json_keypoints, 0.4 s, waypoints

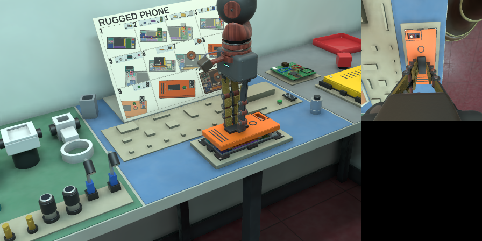R 379 372 64, 1 -1 -100, -99 -12 -1, 23. Camera -375 778 545, 83 -29 -48, -36 -93 -6
{"arm": {"points": [377.9, 373.1, 183.6, 400.3, 374.2, 63.7, 357.4, 369.0, 63.5]}}

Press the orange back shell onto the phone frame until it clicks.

{"arm": {"points": [377.8, 373.4, 181.5, 397.3, 374.4, 61.6, 359.8, 369.8, 61.4]}}
